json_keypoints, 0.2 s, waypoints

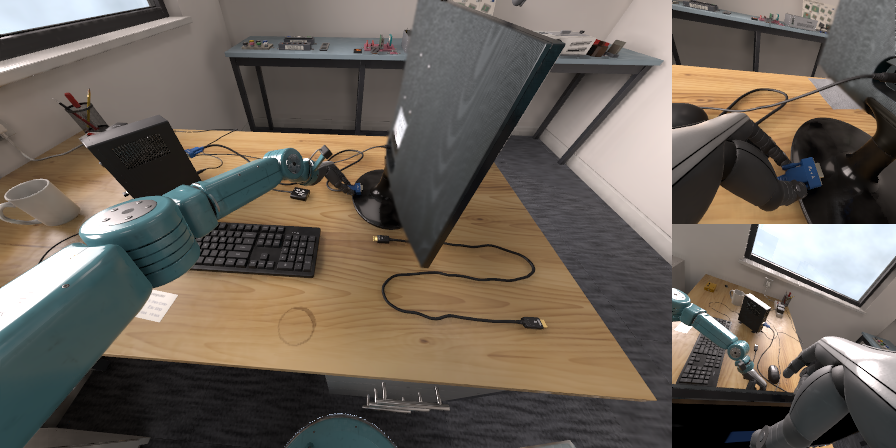R 615 -238 423, -19 17 -97, 64 77 1, 49, tips 15 3 124, 16 91 125, 6 44 74. L 716 -96 23, -17 -73 -66, -98 7 18, 10, tips 17 -28 125, 16 -59 126, 7 -45 62. Base. Camera 221 -7 442, 65 -7 -75, -10 -99 0
{"right": {"points": [637.9, -258.1, 538.9, 592.5, -264.9, 422.7, 636.7, -211.4, 423.1], "thumb": [15.3, 2.8, 124.4], "index": [15.7, 90.9, 125.1], "middle": [6.1, 43.5, 74.2]}, "left": {"points": [737.1, -8.6, 102.0, 702.0, -95.1, 25.2, 731.0, -97.2, 20.0], "thumb": [17.2, -27.6, 125.0], "index": [16.0, -58.8, 125.8], "middle": [6.7, -45.5, 62.3]}, "base": [0.0, 0.0, 0.000]}

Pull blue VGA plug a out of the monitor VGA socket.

{"right": {"points": [639.3, -258.9, 537.5, 593.6, -265.7, 421.4, 638.0, -211.9, 421.7], "thumb": [15.4, 2.7, 124.3], "index": [15.7, 90.9, 125.0], "middle": [6.1, 43.7, 75.0]}, "left": {"points": [736.6, -11.7, 93.7, 705.8, -98.0, 15.6, 725.4, -99.5, 12.0], "thumb": [19.1, -63.6, 109.5], "index": [22.5, -25.3, 108.4], "middle": [6.7, -45.5, 62.4]}}
